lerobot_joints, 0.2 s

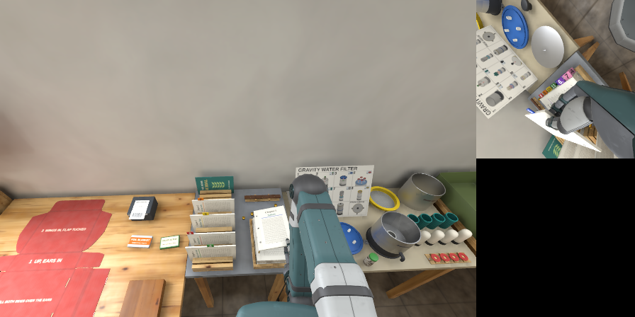R joints -8 83 137 -101 172, 421 38 181, 97 22 14, 16 -9 -98, 2, tips 14 37 124, 21 53 125, 5 55 125. Torso joints 873. Base. Camera 21 185 1028, 71 11 -70, 15 -99 0
{"j1.pos": -7.6, "j2.pos": 83.2, "j3.pos": 137.0, "j4.pos": -101.4, "j5.pos": 171.7, "grip.pos": 2, "thumb_x.pos": 14.3, "thumb_y.pos": 37.4, "thumb_z.pos": 124.3, "index_x.pos": 20.6, "index_y.pos": 53.2, "index_z.pos": 124.6, "middle_x.pos": 4.5, "middle_y.pos": 55.0, "middle_z.pos": 125.1, "t1.pos": 872.5, "forward.pos": 0.0, "left.pos": 0.0, "turn_left.pos": 0.0}

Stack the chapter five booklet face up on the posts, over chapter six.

{"j1.pos": -7.7, "j2.pos": 82.2, "j3.pos": 137.8, "j4.pos": -99.5, "j5.pos": 171.7, "grip.pos": 0, "thumb_x.pos": 17.0, "thumb_y.pos": 48.9, "thumb_z.pos": 120.4, "index_x.pos": 20.9, "index_y.pos": 47.9, "index_z.pos": 122.9, "middle_x.pos": 4.1, "middle_y.pos": 51.2, "middle_z.pos": 123.8, "t1.pos": 872.5, "forward.pos": 0.0, "left.pos": 0.0, "turn_left.pos": 0.0}
